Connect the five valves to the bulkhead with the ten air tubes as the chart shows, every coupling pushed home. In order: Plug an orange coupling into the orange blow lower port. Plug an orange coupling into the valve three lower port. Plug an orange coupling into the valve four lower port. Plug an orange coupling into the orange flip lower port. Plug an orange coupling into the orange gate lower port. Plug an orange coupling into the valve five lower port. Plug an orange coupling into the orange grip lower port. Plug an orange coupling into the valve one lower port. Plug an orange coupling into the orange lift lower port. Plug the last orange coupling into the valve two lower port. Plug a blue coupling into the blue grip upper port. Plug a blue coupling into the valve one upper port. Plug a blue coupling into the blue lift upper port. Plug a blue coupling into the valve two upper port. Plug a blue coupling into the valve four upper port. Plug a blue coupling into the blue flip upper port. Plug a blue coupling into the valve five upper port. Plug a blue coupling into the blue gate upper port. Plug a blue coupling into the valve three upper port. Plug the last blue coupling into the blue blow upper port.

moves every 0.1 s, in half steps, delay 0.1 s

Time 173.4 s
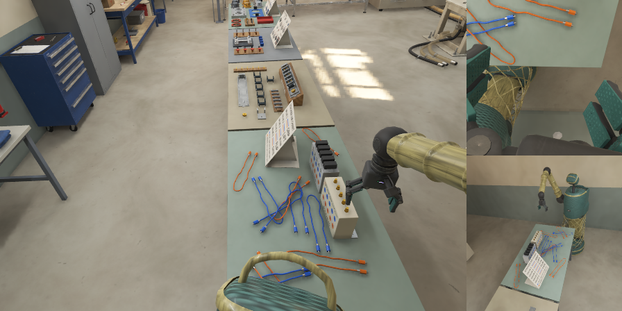C541 R592674395501600500596499474112e604574283

hold
B500500502
B500500506
B500500511
R498500501 B500500517
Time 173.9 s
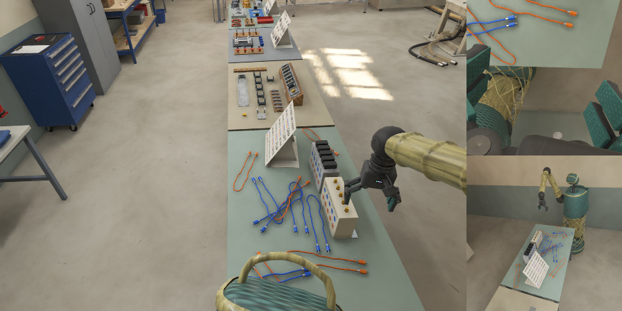C541 R590674396501600500597499475112e604574285

B500500523
B500500529
R496500501 B500500534
B500500539
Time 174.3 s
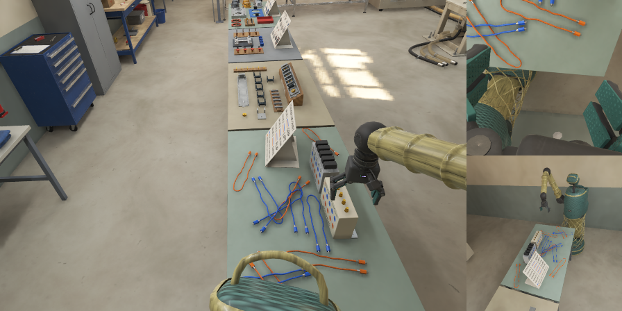C541 R578674404501600500599499483112e601574293

B500500545
B500500550
B500500554
B500500559
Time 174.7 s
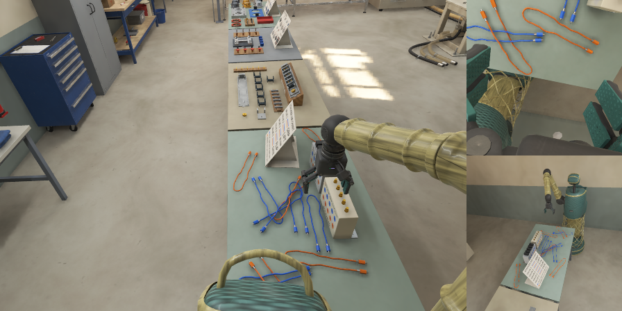C541 R556674414501600500600499498112e595574308

R498498500 B500500563
B500500566
R498500500 B500500570
B500500573
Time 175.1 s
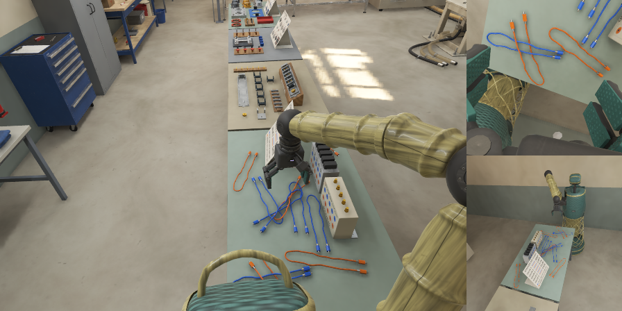C541 R524674422501600500598499518112e583574326

R498500500 B500500576
B500500579
B500500581
B500500582
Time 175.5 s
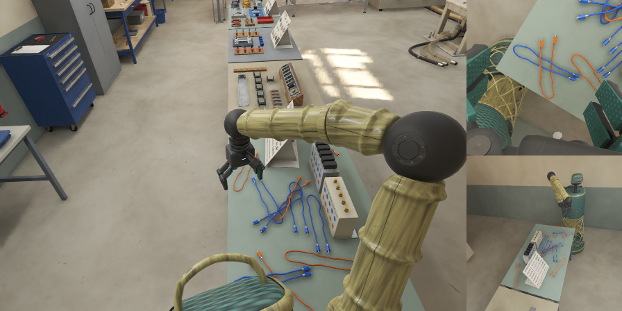C541 R485674423501600500591499541112e565574344

B500500584
B500500586
B500500586
B500500587
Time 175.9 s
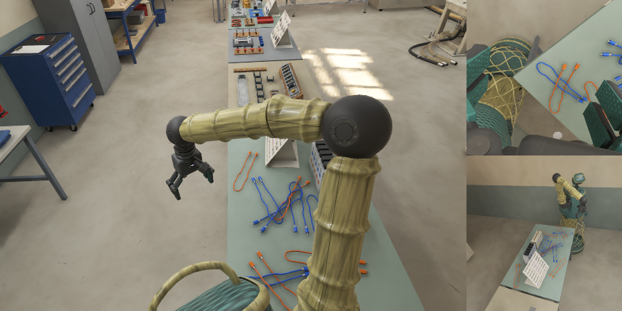C541 R444674414501600501578499563112e542574358

B500500585
R500498497 B500500586
B500500584
B500500583
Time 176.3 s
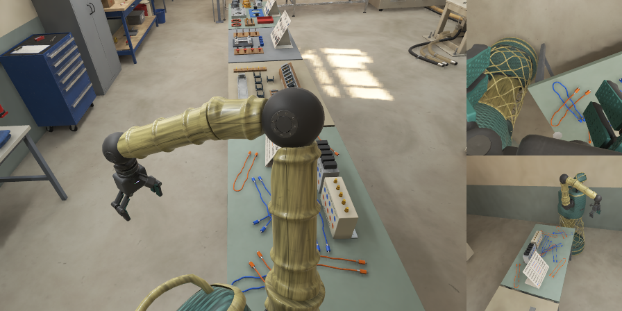C541 R406674395500600501559499581112e515574365

B500500581
B500500579
B500500576
B500500574
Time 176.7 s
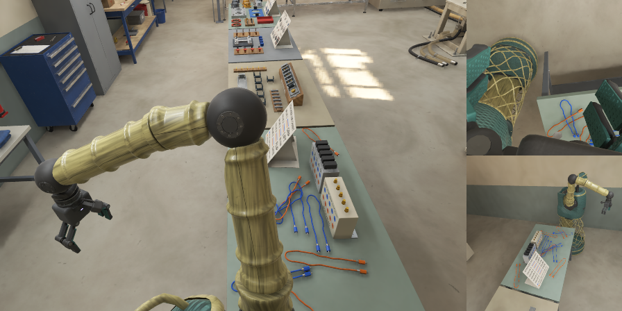C541 R377674368500600501538499592112e489574366

B500500571
B500500567
R500500500 B500500562
B500500559
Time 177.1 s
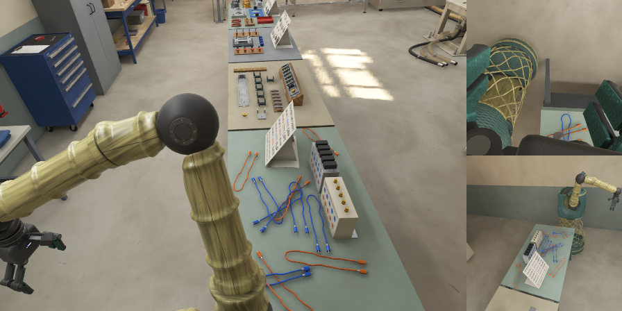C541 R357674341500600501519499598112e468574362

B500500555
B500500550
R502500500 B500500545
B500500540
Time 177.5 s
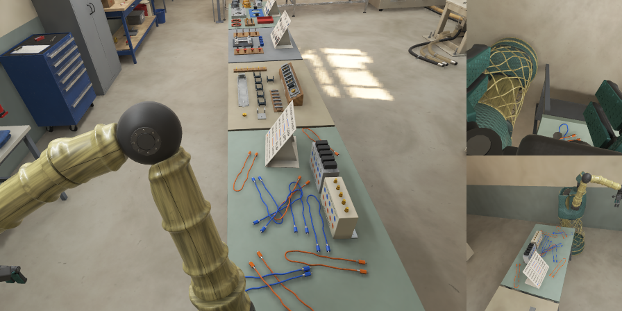C541 R347674318500600501503499600112e453574356

R502498502 B500500535
B500500529
B500500524
B500500518
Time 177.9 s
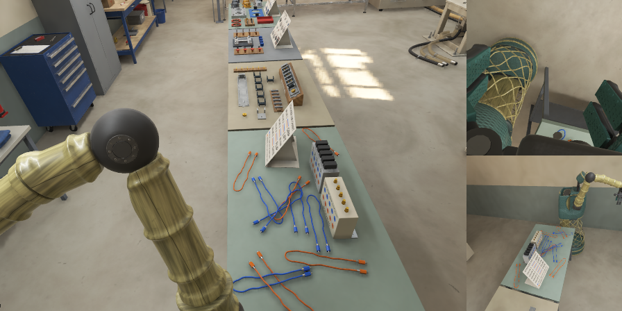C541 R342674304500600501494499600112e444574351

R502500502 B500500512
B500500506
hold
hold
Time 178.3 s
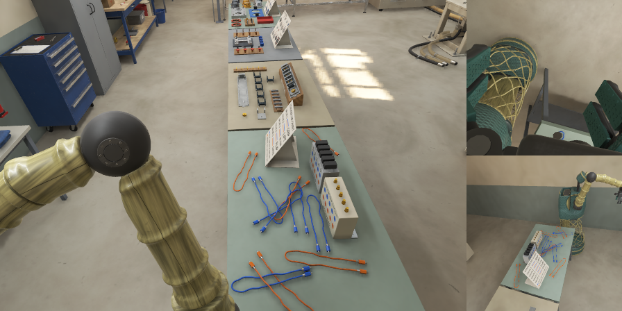C541 R341674301500600501492499600112e442574350

hold
hold
B503500497
B507500492
B513500485
